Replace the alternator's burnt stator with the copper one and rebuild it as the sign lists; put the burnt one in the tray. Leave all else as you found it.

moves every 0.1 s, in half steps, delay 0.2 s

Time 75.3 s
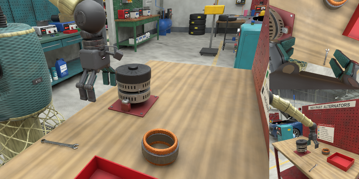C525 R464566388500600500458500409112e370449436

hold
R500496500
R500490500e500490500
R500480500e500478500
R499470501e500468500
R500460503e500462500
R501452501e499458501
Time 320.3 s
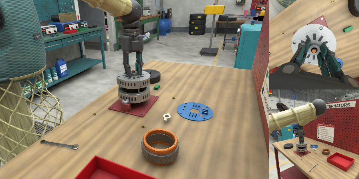C525 R491566438501600498594500533034e414465358

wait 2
R497490500
R497488500
R499486501
R497484503
R497484503
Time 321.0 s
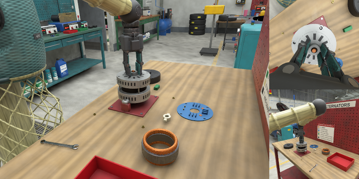C525 R491565438501600498595500533034e413465357

hold
R499486501
R499486501
R499484501
hold
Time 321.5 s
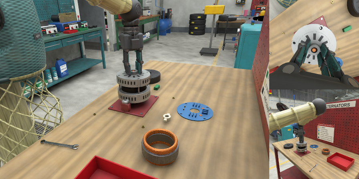C525 R491564438501600497595500533034e413464358

hold
R499490501
hold
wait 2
R500490503499500501500
R500488503497500503500
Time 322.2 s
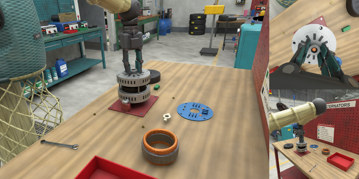C525 R491563438502600498595499533034e412464357

hold
R500488503
R499486501500500500500
R499482501
R499480501
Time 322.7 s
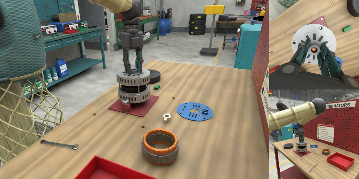C525 R491563438500600497595501533034e413463358

R497480503
R497482506e494500494
R499480507
R499476507
R499472507
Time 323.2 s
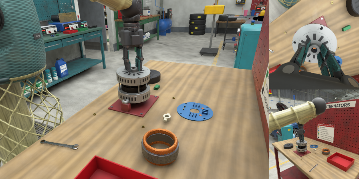C525 R491560437500600496595501532034e413463358

R497496506
hold
hold
hold
hold
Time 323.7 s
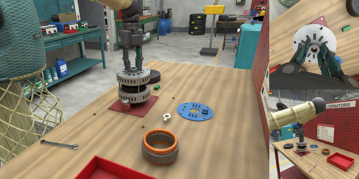C525 R491560438500600496595501532034e413462358

hold
R497498509
R496498510501500501500
R495496511
R495492511503500503500
hold
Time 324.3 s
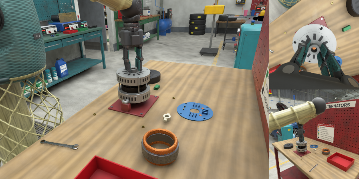C525 R491561438500600496595501532034e413462358

R496488510501500501500
hold
R496486510
R495484511
hold
hold
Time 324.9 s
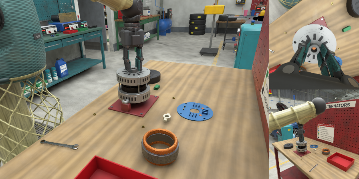C525 R491561438499600497594502533034e413462359

R495484511
R495482511
hold
R495480511
hold
R496480513
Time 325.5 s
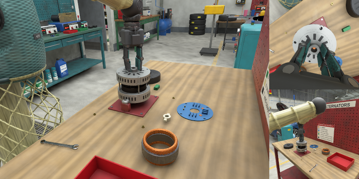C525 R491560438499600497595502532034e413462358

R496482513
R495482511
R495482511
R495480511
hold
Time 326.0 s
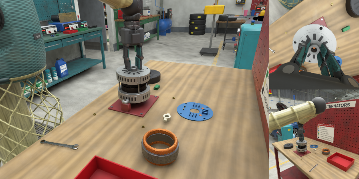C525 R491558438499600497595502533034e413461358

hold
hold
R499498499503500500500
R497496497503500500500
R499494496504500499500
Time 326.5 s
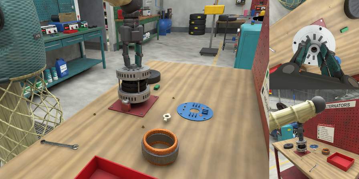C525 R490557439499600498594502533034e412461358

R499492496
R500486497
R500482497e496500496
R499478499
R499474496
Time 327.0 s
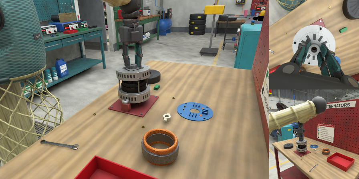C525 R490557439500600500595500533034e411462357

hold
hold
R500494500
hold
R500494503
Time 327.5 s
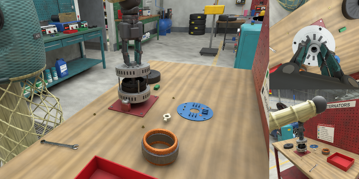C525 R490553438500600500595500533034e410461356

R497476500
R494458494
R485452475
R474464455e454504461
R463486431
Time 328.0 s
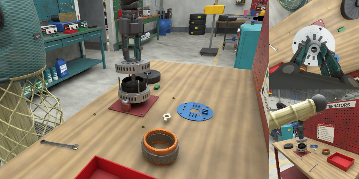C525 R490548437500600500594500533034e409459356

R456506413
R453514405
R452516406e420536439
R452526412e423546442
R456536416
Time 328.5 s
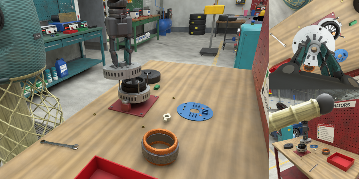C525 R479548416500600500594500533034e392463342

R462558427
R469574443
R475586454e471546478
R478592459e477546481
R479592461e481538485
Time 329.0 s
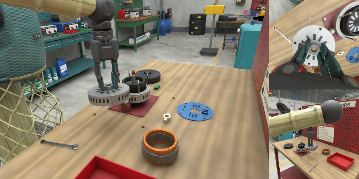C525 R468566395500600500594500533034e373477329

R481588465e488536489
R487572479
R493554490
R499534499
R499522501
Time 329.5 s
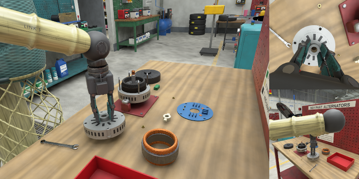C525 R464588387500600500594500533034e371486326

R499510501
hold
hold
R500498500
hold
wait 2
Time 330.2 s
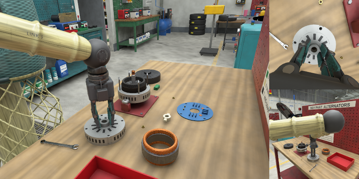C525 R464591387500600500594500533034e372486327

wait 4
R499498501500500500512
hold
hold
hold
R501496501
R500480503
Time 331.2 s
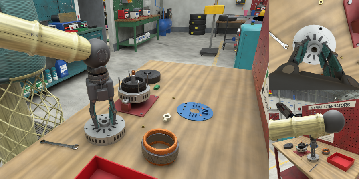C525 R464591387500600500594500533046e372486327

R502458507500504500500
R507432521500510500500
R516412535500514500540e510470510
R524408550499520501540e526462517
R529414562500526500540e541456526
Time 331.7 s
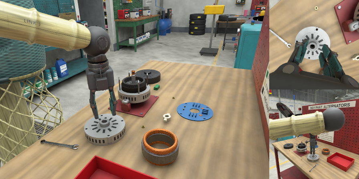C525 R466580390500600500596500528046e371483327

R537428571500530500540e556452534
R540440580500534500526e567454543
R543458586500536500500e573456548
R544470587500536500500e574460552
R543478588500536500500e575466555
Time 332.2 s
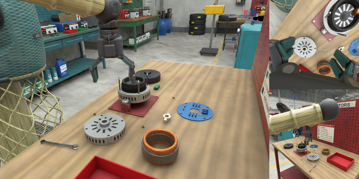C525 R475560408500600499600500501112e383472334

R541482587501536499500
R541488584501536499500
R540494580501534499500
R534516566501528499500e556494548
R522542543500520500500e546514533
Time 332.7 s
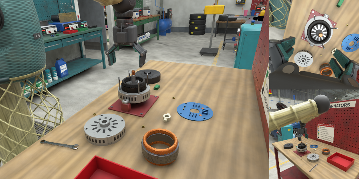C525 R487556433500600499593500465112e406460353

R512572520e536528518
R503586506501502499500e526534508
R500574500e517532503
R497550500e511524500
R499532501
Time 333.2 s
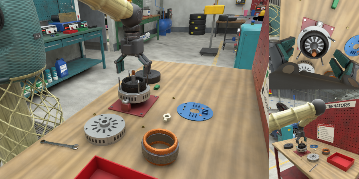C525 R490571439499600500590501456112e415465359

R499524501
R500514500
hold
hold
R499498501500500500470
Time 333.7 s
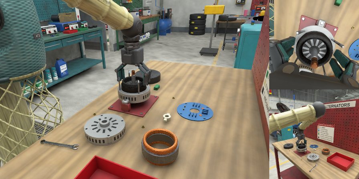C525 R490578439500600500590500456112e417469359

hold
hold
hold
hold
hold
hold
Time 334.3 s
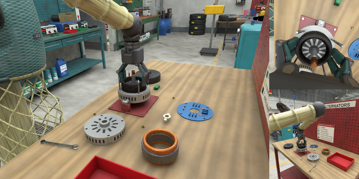C525 R491578438500600500590500456098e417468359

hold
R499494501500484500500
R499488501500468500500
R499484501500460500500e496502496
R497482503500464500500e496502496
R497484503500488500500e497498497
R497484503500516500500e497492500
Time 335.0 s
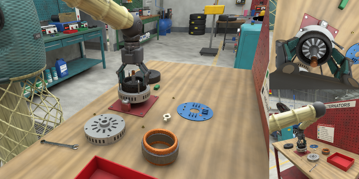C525 R491578438500600500597500474098e417469359

R499482504500534500500e497488503
R499480501500542500500e496486501
R497480503500544500500e496486501
R497480503500544500500e497486503
R497480503500542500500e496486501
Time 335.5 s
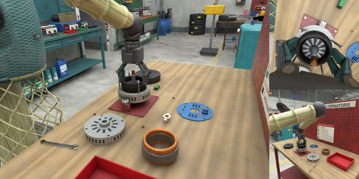C525 R491577438499600500592501461098e417468359

R497480503500536500500e497486503
R497482503500512500500e496490501
R497482503500484500500e496496499
R497480503500466500500e496500496
R497480503499458499500e496500496
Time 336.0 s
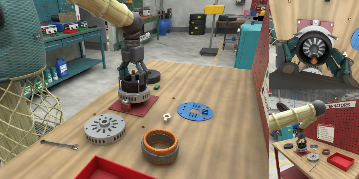C525 R491576438499600500578501437098e416466359

R497480503499458499500e494500494
R497480503500458500500e494500494
R497480503500458500500e494500494
R497480503500464500500
R499482501500490500500
